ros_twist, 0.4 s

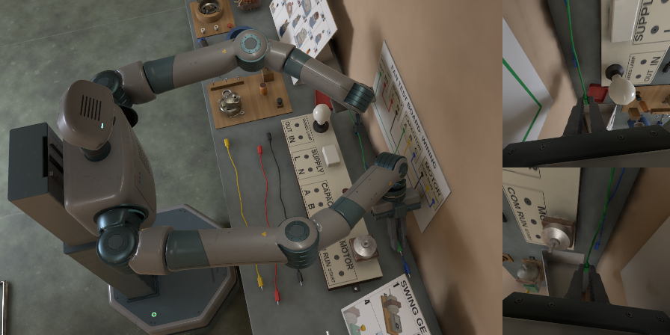R 800 -311 152, 4 -58 -81, 100 5 1, 14. L 794 194 155, 10 52 -85, -99 -1 -12, 14. Base. Camera 405 -684 1555, 2 45 -89, 98 -20 -8

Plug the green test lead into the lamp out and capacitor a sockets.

right_twist: {linear: {x: -0.067, y: 0.076, z: 0.067}, angular: {x: 0.66, y: -0.03, z: -0.12}}
right_gripper: {position: 0.000}
left_twist: {linear: {x: -0.067, y: 0.062, z: 0.066}, angular: {x: -0.65, y: -0.07, z: 0.13}}
left_gripper: {position: 0.000}
cmd_vel: {linear: {x: 0.000, y: 0.000}, angular: {z: 0.000}}
